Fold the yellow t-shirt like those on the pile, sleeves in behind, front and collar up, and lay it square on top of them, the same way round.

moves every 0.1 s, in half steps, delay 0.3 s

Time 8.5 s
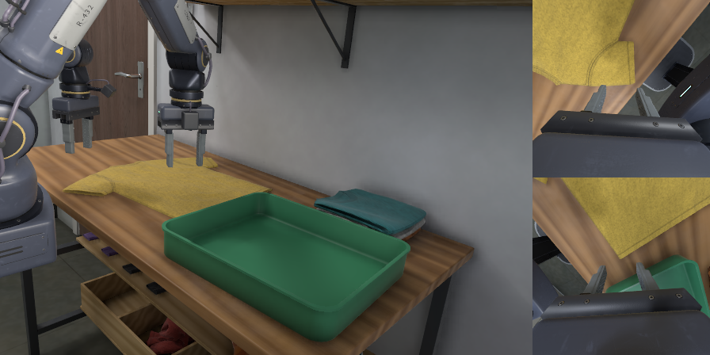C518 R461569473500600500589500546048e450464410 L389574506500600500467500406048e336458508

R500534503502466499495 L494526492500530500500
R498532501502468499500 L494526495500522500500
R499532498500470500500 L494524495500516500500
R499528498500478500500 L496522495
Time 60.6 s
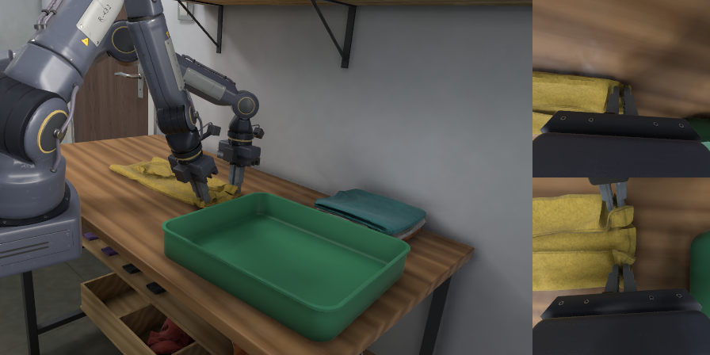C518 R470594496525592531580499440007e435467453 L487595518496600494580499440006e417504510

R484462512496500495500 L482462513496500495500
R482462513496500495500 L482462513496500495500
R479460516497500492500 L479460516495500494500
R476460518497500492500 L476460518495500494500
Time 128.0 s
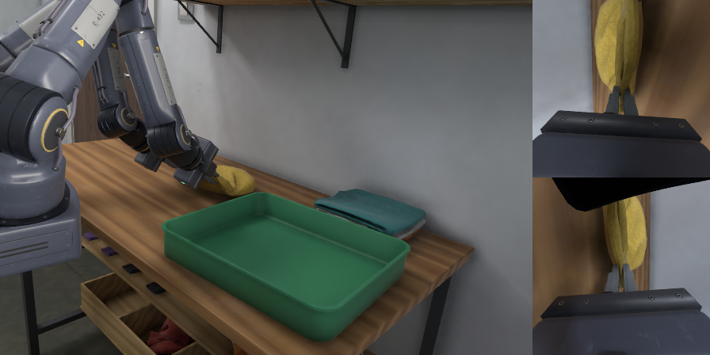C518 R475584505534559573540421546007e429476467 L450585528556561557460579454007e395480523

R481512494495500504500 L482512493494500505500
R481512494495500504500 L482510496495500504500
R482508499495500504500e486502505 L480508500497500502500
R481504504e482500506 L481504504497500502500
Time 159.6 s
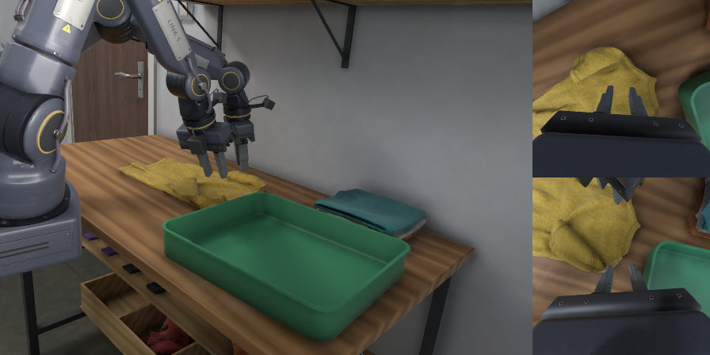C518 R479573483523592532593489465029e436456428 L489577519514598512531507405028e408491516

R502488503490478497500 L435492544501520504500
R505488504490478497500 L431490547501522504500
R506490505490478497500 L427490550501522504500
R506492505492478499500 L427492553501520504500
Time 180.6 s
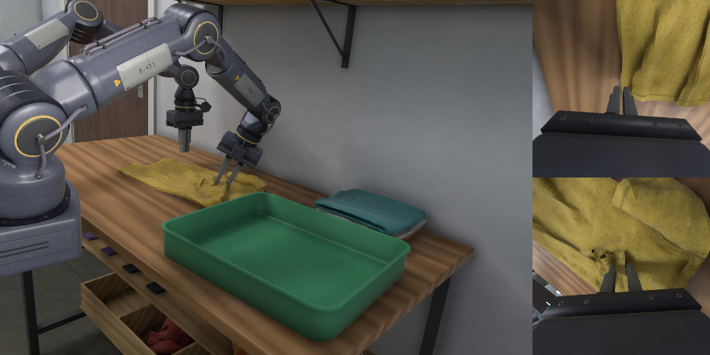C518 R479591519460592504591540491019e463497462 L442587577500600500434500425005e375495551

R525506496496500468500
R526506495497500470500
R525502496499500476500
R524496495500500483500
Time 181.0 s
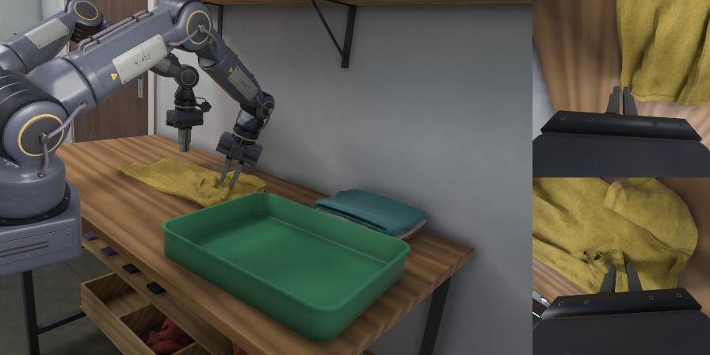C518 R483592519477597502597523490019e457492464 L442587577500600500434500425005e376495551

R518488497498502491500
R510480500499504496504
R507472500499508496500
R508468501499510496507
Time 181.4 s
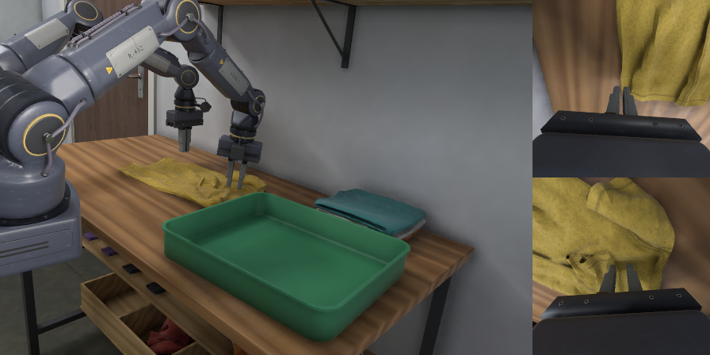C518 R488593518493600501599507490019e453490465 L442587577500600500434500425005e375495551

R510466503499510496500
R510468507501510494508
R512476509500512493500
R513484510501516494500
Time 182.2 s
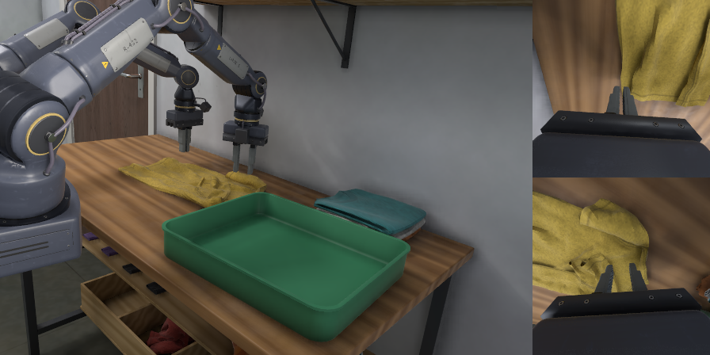C518 R493582522500600501596500474029e450487466 L442587577500600500434500425005e375495551

R501502544511526494500
R497504550511526494503
R496506551511524494500
R494506552511524494500
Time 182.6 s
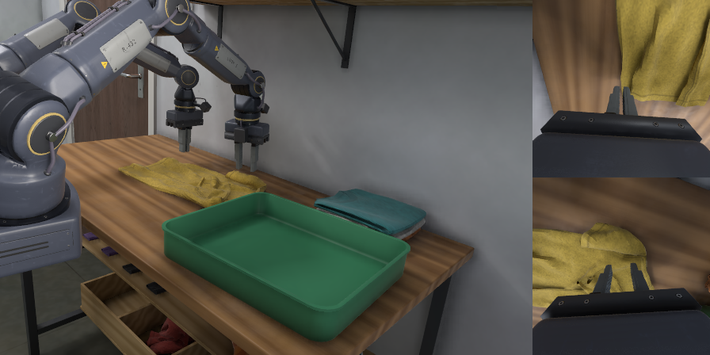C518 R494583530506599509589498455033e447489469 L442587577500600500434500425005e375495551

R495506549511522494500
R495506546509518496500
R496506541508516497500
R495506534505512496503
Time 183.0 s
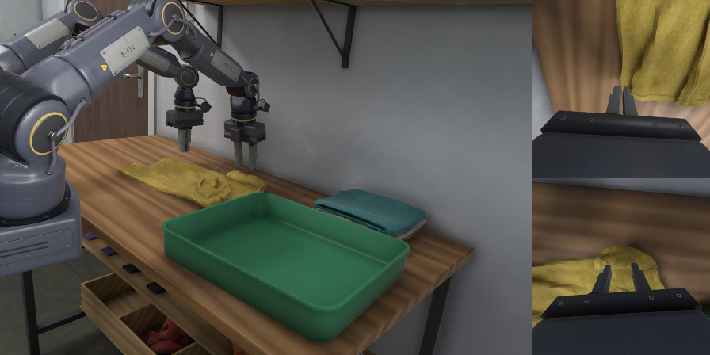C518 R493584541512598514580499439036e444495475 L442587577500600500434500425005e375495551

R496502518503506498500
hold
hold
hold
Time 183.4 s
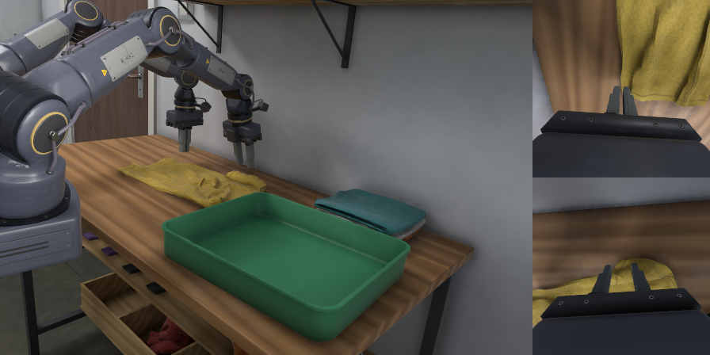C518 R492586550516597517573500431036e442500478 L442587577500600500434500425005e375495551

hold
hold
R502500496 L499502496500498500500
R504502495 L498506494500494500500
R504502492 L497512492500492500500
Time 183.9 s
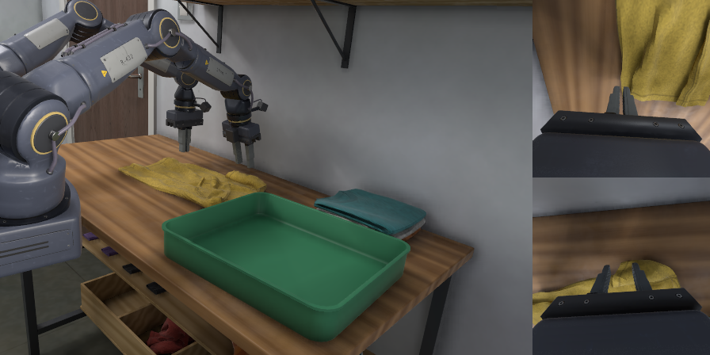C518 R492586550516597517573500431039e442500478 L442587577500600500434500425005e375495551

R504502492 L497514492500492500500
R507504492 L498516494500494500500
R507506492502502499500 L500518497500496500500
R504506492 L500520497e504520509
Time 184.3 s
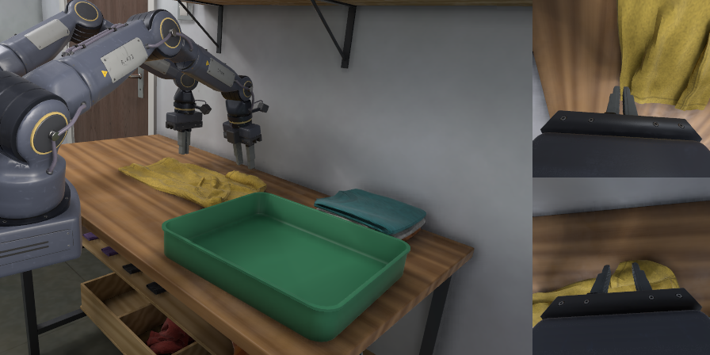C518 R493586549516597517573500431039e442500478 L442589577500600500438500422005e376496551

R501506494 L499520498
R502508496 L498518497
R500510497 L499512498500500500506
R500510497 L498508494
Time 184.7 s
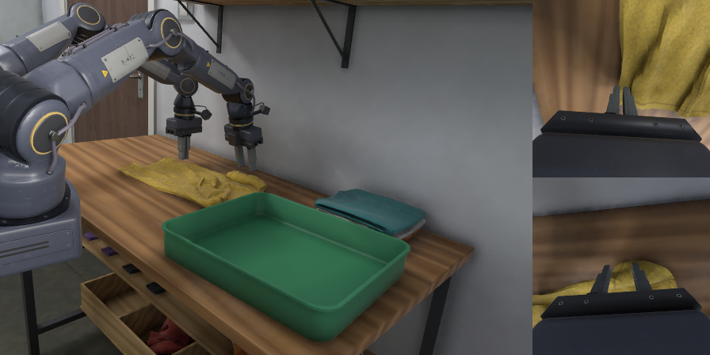C518 R494588548517597518572500431039e443500478 L442594576500600500439500421005e376499553

R499510498 L497502492500500500513
R498510497 L496500491
R498510497 L494498492500500500507
R500512497 L494498492
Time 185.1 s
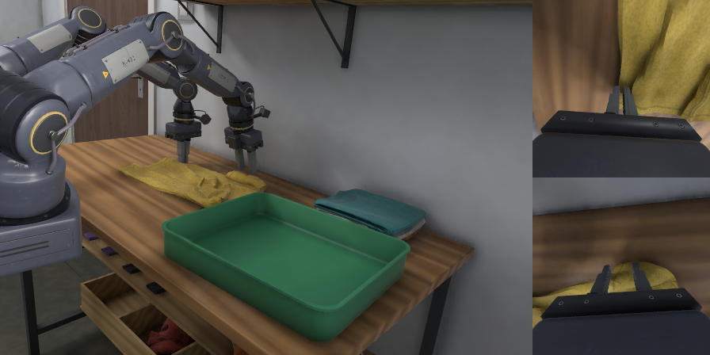C518 R495591548517597518572500431039e443502478 L442596576500600500439499421018e377499553

R500512497 L494498492500500500507
R499510498 L496500491
R499508498 L496498491
R500508497500500500497
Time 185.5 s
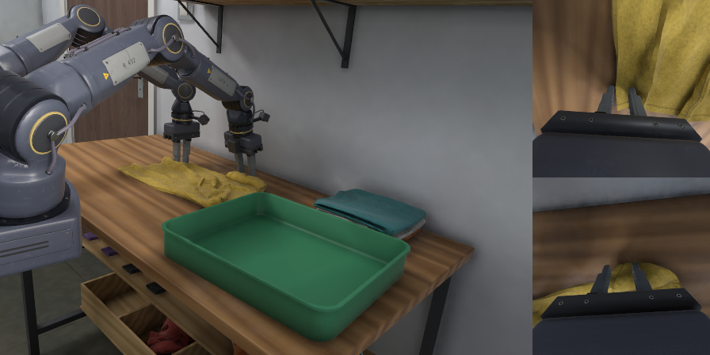C518 R495594548517597518572500431039e444503479 L440596574500600499439499421032e376499553

R500506497500500500496
R499502498500500500509
hold
hold
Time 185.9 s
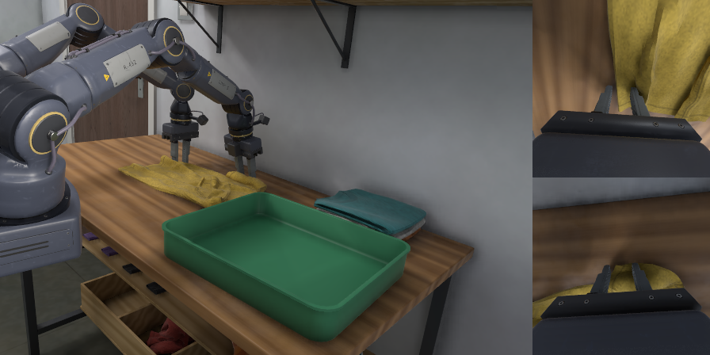C518 R495596548517597518572500431035e444504479 L440596574500600500439499421032e375498553

hold
hold
hold
hold
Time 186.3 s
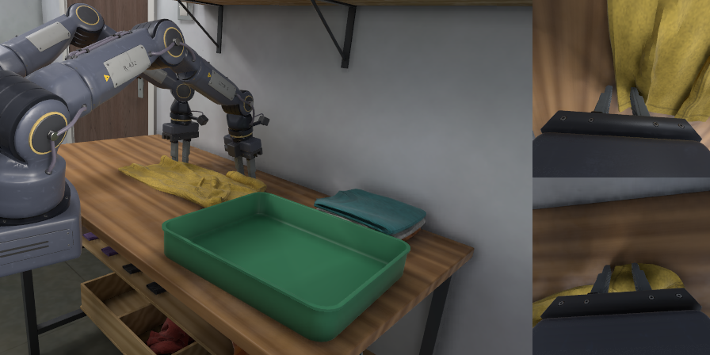C518 R494596548517597518572500431038e444505479 L440596574500600499439499421032e375498553

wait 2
R499502496 L499502498
R499504496 L499504498
R500504497 L499506498
R499504498 L499504498
R499506498 L499506498
R499506498
R500508497
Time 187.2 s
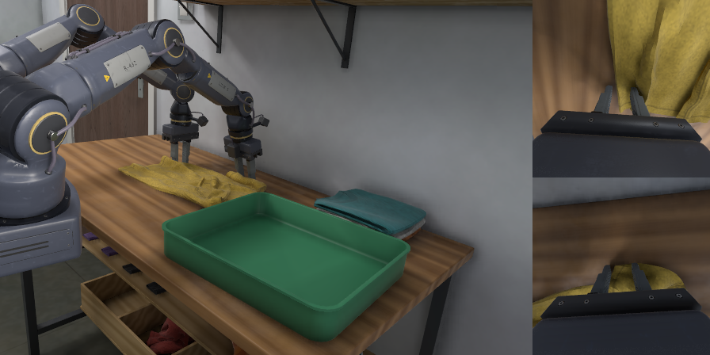C518 R495597548517597518572500431038e444505480 L440597574500600499439499421032e376498553

R500506497500500500495 L499506498502500499496
hold
hold
L499504498
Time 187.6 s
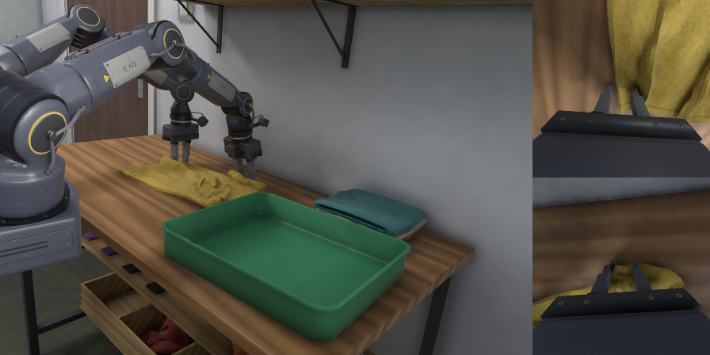C518 R495597548517597518572500431038e444505480 L440597574500600499439499421032e376499553

L499504498
hold
R498506497501500502497 L499504498500500500497
hold
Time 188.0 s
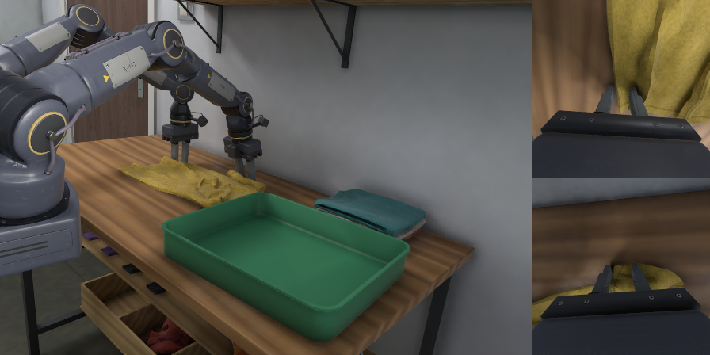C518 R495597548518597517572499431033e444505480 L440597574500600500439500421029e376499553

R499506496501500502495 L498504497500500500496
hold
R501506494500500503497 L496504495503500500497
hold
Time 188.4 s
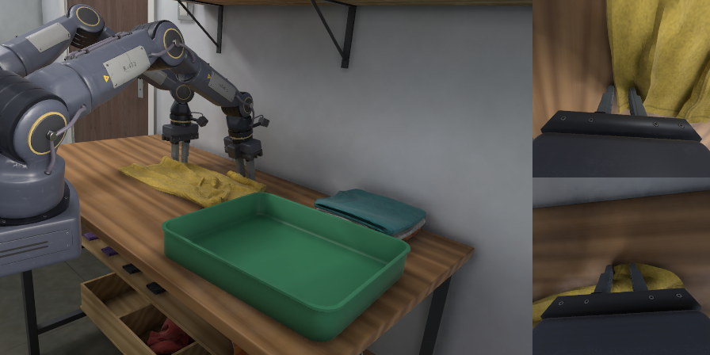C518 R495597548518597518572499431026e444505480 L440597573500600499439499421022e376499553

R501506494500500500496 L496504495500500500496
R502506493
R502506493501500502496 L496506495500500500497
L495504494
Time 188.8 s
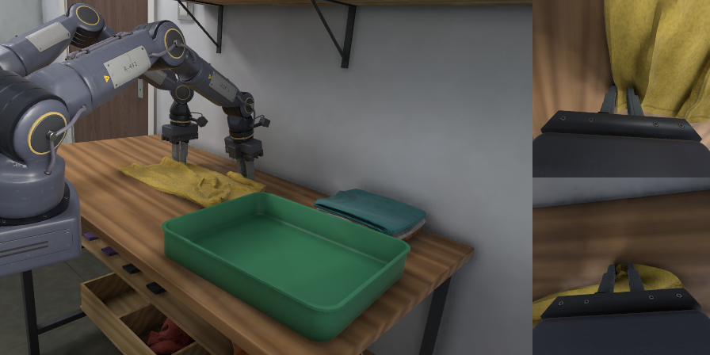C518 R495597548517597518572500431019e444505479 L440597573499600500439500421015e376498553

R502506493500500500496 L495504494500500500497
R502506493
R502506493498500501497 L496506495500500500497
L495506494
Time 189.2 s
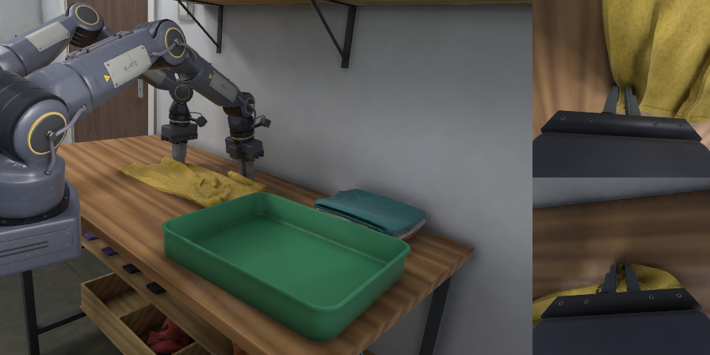C518 R496597547517597518572500431011e445505479 L439597572500600500439499421009e375498553

R502506493500500500497
L495506494
R502506493
R502506493 L495504494
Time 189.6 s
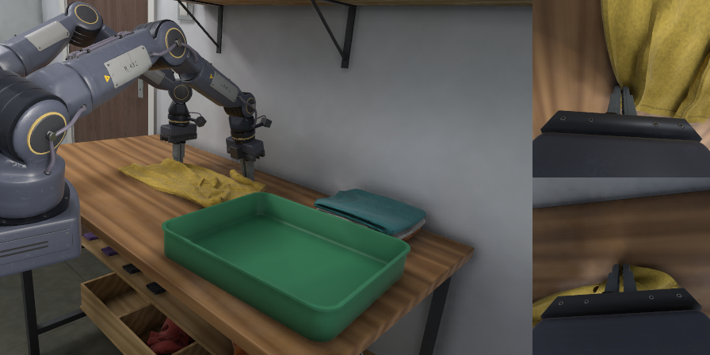C518 R496597547517597518572500431004e445505479 L439597572500600500439500421003e375497553

R504508492 L494506492
hold
R500506493
hold
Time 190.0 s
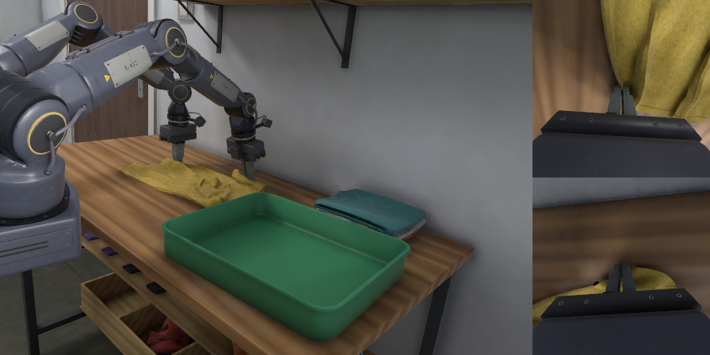C518 R497597546517597518572500431004e446504479 L438597572500600500439500421003e374497553

hold
hold
R502502496501504502500 L498502497
R503498498502510503500 L499500498
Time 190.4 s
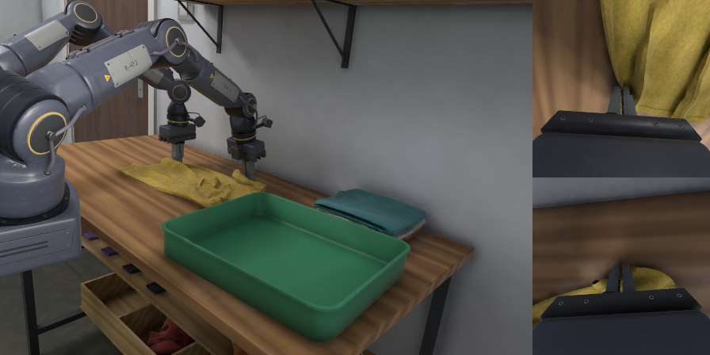C518 R497597546517597518572500431004e446504478 L438597571500600500439500421003e374497553

R507490500504514502500 L501496502
R507484502506518501500 L504494505
R507480502507520500500 L506492505501500502495
R508480501508522501500 L508490507
R510480500508524504500 L509492508
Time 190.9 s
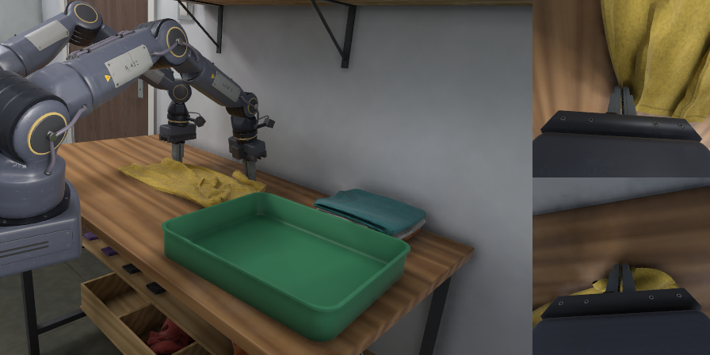C518 R498596546517597519567502425004e446504478 L439597572500600499439499421003e375497553

R511480502509528506500 L511496512
R511482502511530504500 L515498516
R511482502511534504500 L516498521
R510482500511534504500 L516496521
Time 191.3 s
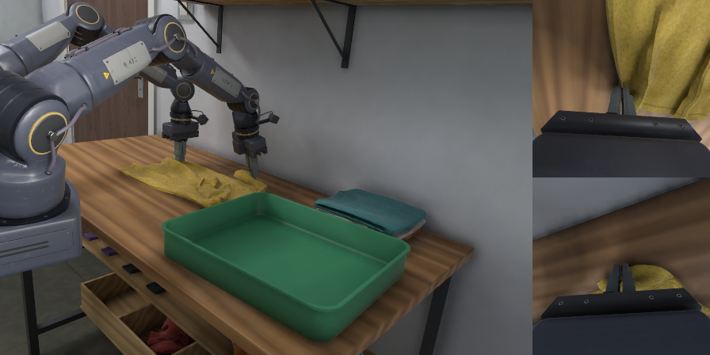C518 R500592547519596521553508416004e445502478 L440595574499600500439499421002e376498552

R513482500512532506500 L514498519
R512484499512532506500 L511496514
R512484499511532504500 L509496508
R510484500511530504500 L505494504
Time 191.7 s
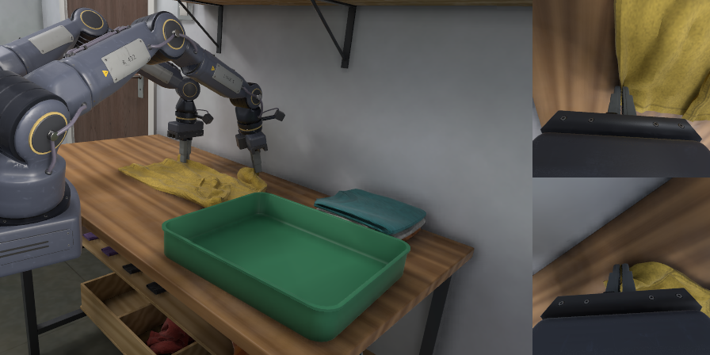C518 R503588548521595524530517406004e444501477 L444595579499600500439499421002e379502553

R512486499509528506500 L501492502
R510490497508524504500 L500488500
R509492496508522504500 L500486500
R508492497507520502500 L500488497
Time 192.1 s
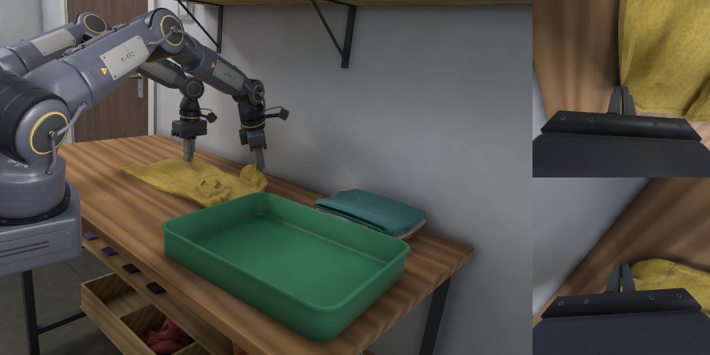C518 R505585548523594526508525404004e444500477 L445595581499600500439499421002e380503553

R506494498505516504500 L500490497
R502496499504508502500
L499496498
hold
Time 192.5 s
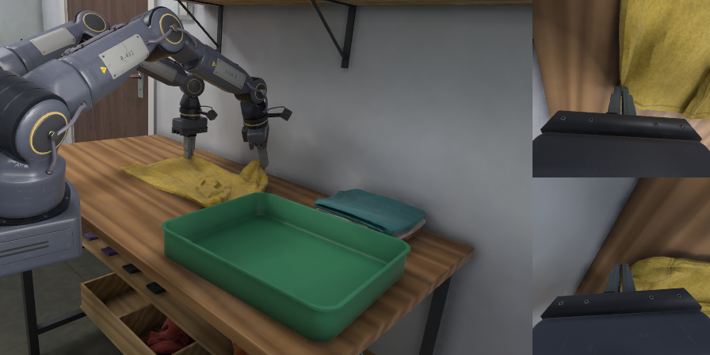C518 R507583548525593527492530405004e444500477 L446592581499600500439499421002e380502552

hold
hold
hold
R496492495500504500500 L498496497502500496500
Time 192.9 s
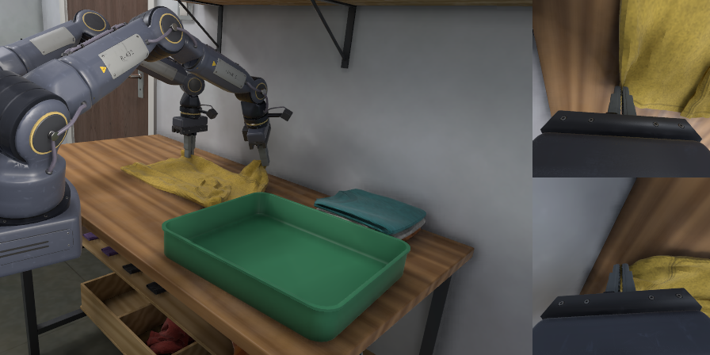C518 R508583548525593528489531406004e444500477 L446592581499600500439499421002e380502552

R494484492502508499500 L496494495504500495500
R490478487503510500500 L495492494505498494500
R489478486504512502500 L495490494505498494500
R488476484507514502500 L494490492506500495500
R485476484507514502500 L494490492506500495500
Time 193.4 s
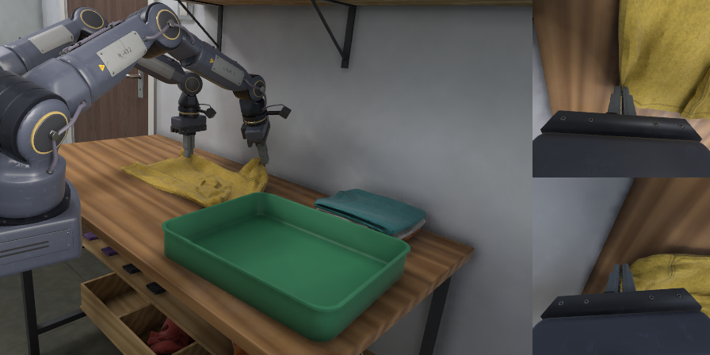C518 R507581547526593527485532406004e442497477 L445591580502600502439503420002e378499552

R482474479507514502500 L493492490507500492500
R479476476505516504500 L492490489507500492500
R477476472505518504500 L490490487510500493500
R474478469508518504500 L490490487510500493500
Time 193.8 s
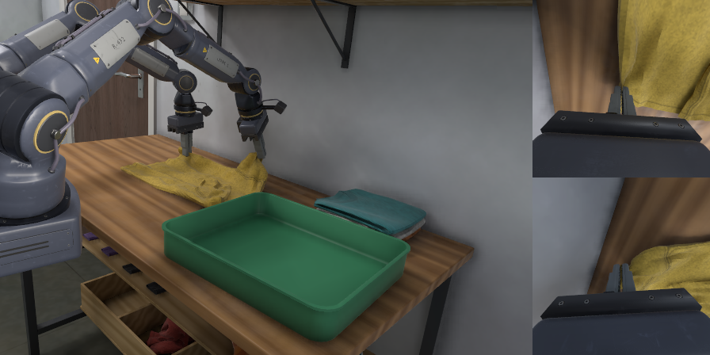C518 R504576544528592529475536410004e437490474 L444590579507600507440509421002e374494551

R470482467508518504500 L489492486508500491500
R468484464508520504500 L486494485508500491500
R467486463508520504500 L485494484510500493500
R465490461511520504500 L487496482510500493500
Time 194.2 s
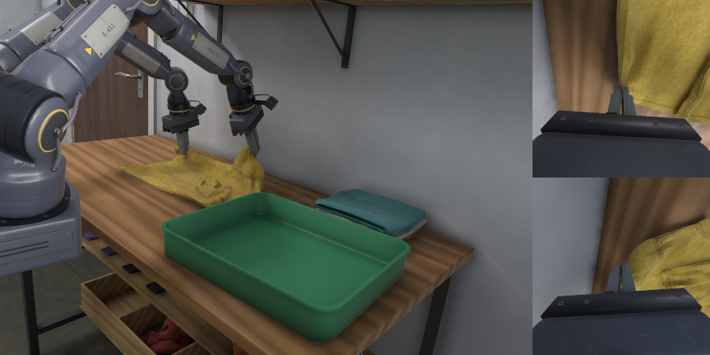C518 R498571538529591530463540416004e431481471 L442588577513598513441518422002e371489549

R463496458509520506500 L486498481510500490500
R460500457509520506500 L486498481510500490500
R460504457509520506500 L486498481510500490500
R462508456511520504500 L486502481511500492500
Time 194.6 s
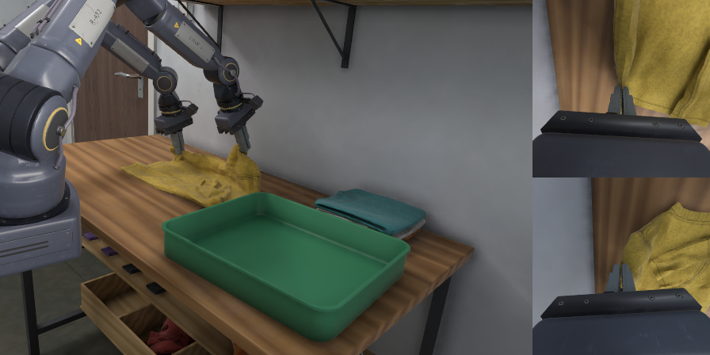C518 R491570530531590532449544426004e425474466 L439588573519596520442527423002e368483546

R463514458508520504500 L484502482511500492500
R464518459509520506500 L484504482508500491500
R464522462509520506500 L485506484508500491500e508484481
R468522464509518506500 L488506484510500493500
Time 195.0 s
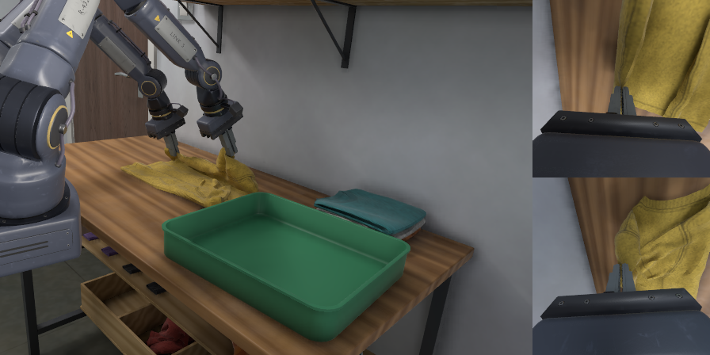C518 R482572521532588534438547437004e419469461 L436588570525593527444537426002e368477541

R470524467509518506500 L489506486510500493500
R473528470509518506500 L489506486508500491500
R475530474508516504500 L489508486508500491500
R479528476508514504500 L490508487508500494500e512500493
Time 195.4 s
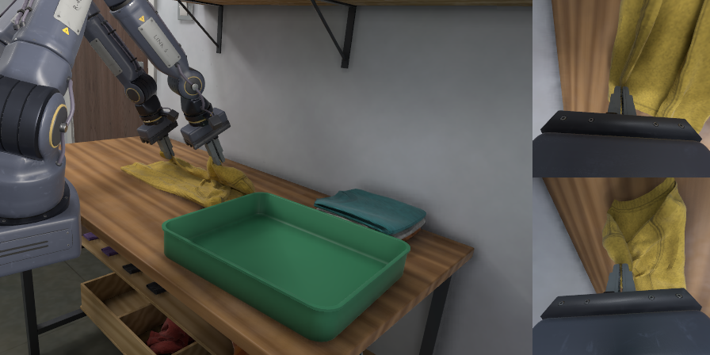C518 R475577514534587535428548450004e417466459 L433590567531589533447545428002e371473536

R480528477508514504500 L492510489506500495500e500508507
R483526480508514504500 L494508492507500492500e488514521
R485526484508512504500 L495508494507500492500e483518528
R488524487508510504500 L497506492505500494500
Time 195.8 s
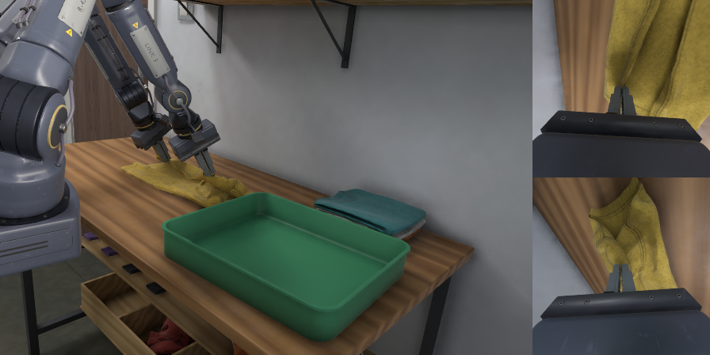C518 R471583509535586537421548462004e421466458 L431592564535586537449551431002e373473534

R492524489505510504500 L498506494505500496500
R493520490504508502500 L496504495505500496500
hold
R498502497501502502500
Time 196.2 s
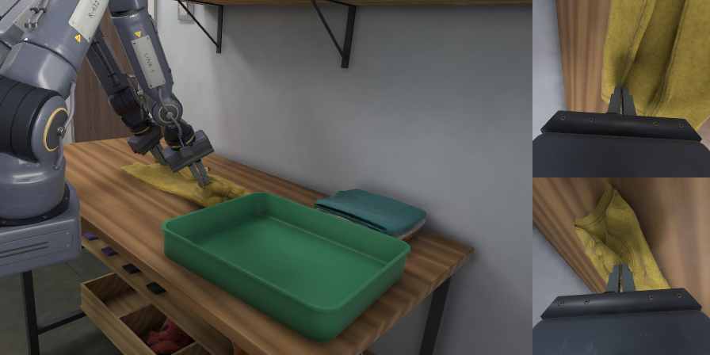C518 R468589506536585538417548471004e428467457 L430594563539583541451556433002e370476539

hold
hold
hold
R506494501498498501500
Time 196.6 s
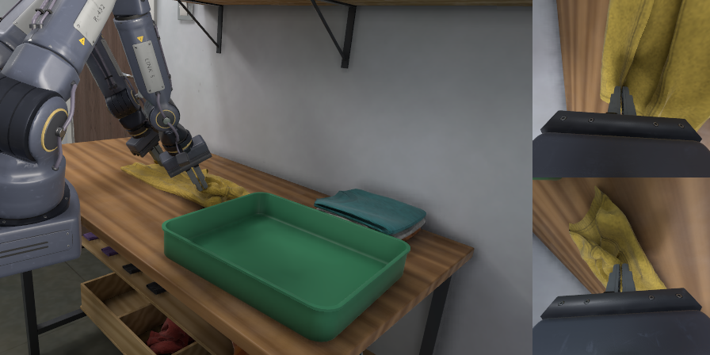C518 R468590505536585538416547473004e430468457 L430594563540582542452557434002e369477540

R512488503494496502500 L498498497
R516484505492494503500 L498496497
R519482506491494504500 L498496497
R521482504489494506500 L498496497
R521484504488494507500 L496496495
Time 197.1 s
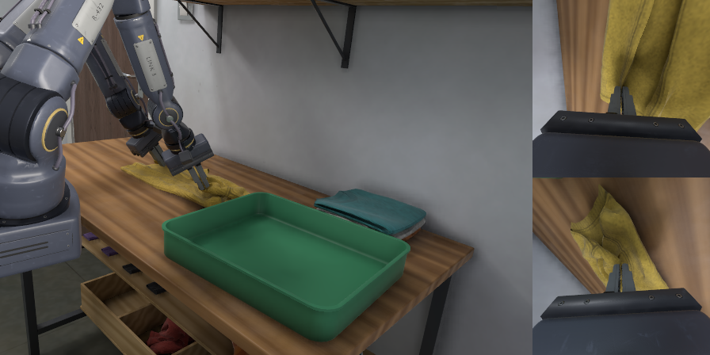C518 R469589506534587536416546470004e427468458 L430594563540582542452557434002e369477540

R520488503488492507500
R519490498488492507500 L498498494
R515494494491492504500
R510498490496492501500 L498498497
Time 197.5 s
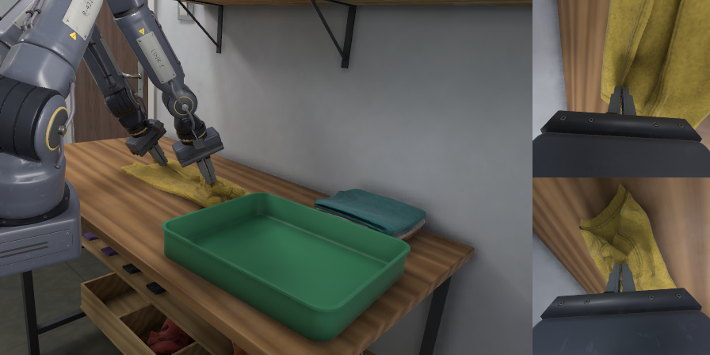C518 R474586508529591530416539463004e421469461 L429593563540582542452557434002e369476540

R510504490499492496500 L498498497
R508508491504494492500 L496500495
R507512490506494491500
R507516490506494491500 L498500497
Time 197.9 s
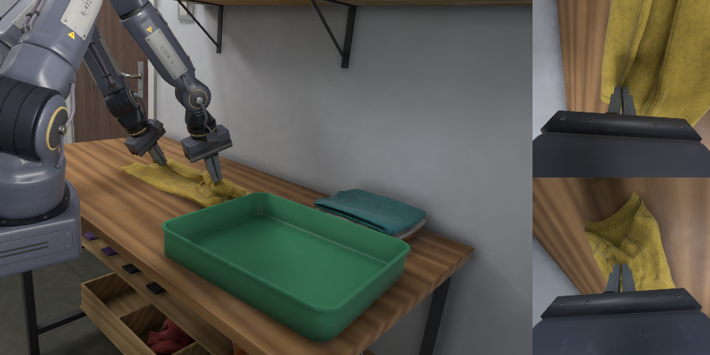C518 R477585507525593527418535455004e423469461 L429593562540582542452557434002e369476540

R504518489504494492500 L498502497
R503518490504494492500
R500516490504496495500
R501514492503496498500 L498500497
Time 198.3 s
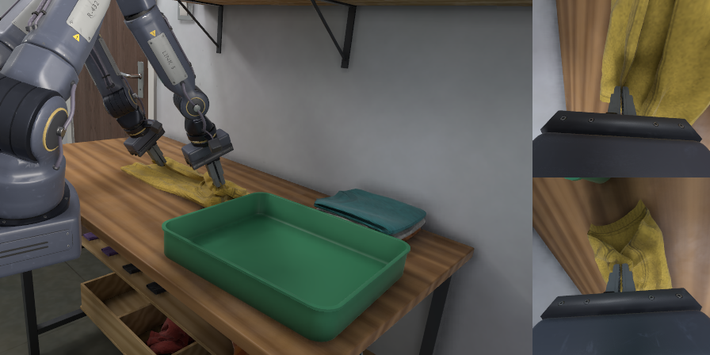C518 R479588505530590531422542453004e430469459 L429594562540582542452557434002e368477540

hold
hold
hold
hold
